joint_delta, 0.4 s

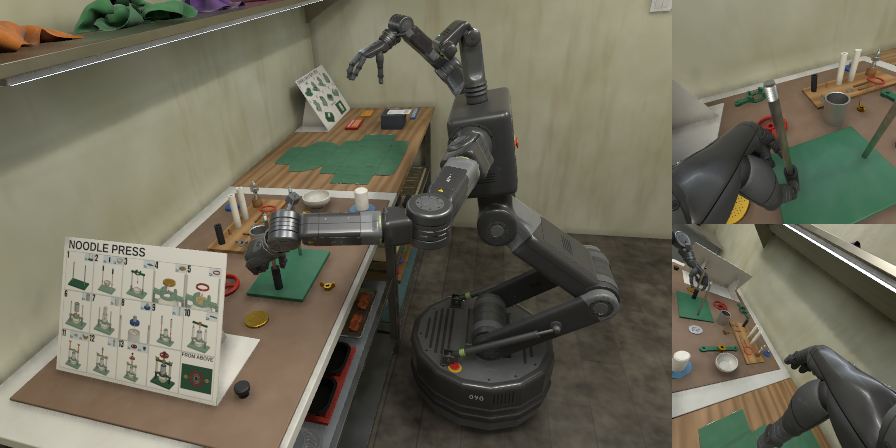R joints 127 69 -71 108 111 -75 7, 439 -236 385, 22 19 -96, 71 64 29, 96, tips 15 -12 123, 21 106 124, 4 106 125, -13 107 122, -28 104 102. L joints 71 81 -57 68 119 -63 -13, 512 539 102, 0 -47 -88, -100 0 0, 20, tips 15 -22 124, 15 -72 125, 7 -44 74, -10 -40 66, -22 -40 59. Torso joints 185. Base. Camera 6 1407 736, 31 -82 -48, -95 -30 -10

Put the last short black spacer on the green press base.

Rt500500500i500500500m500500500r500500500l500500500 L687442509366391336532501t500501500i500500500m500500500r500500500l501501500 B500500500
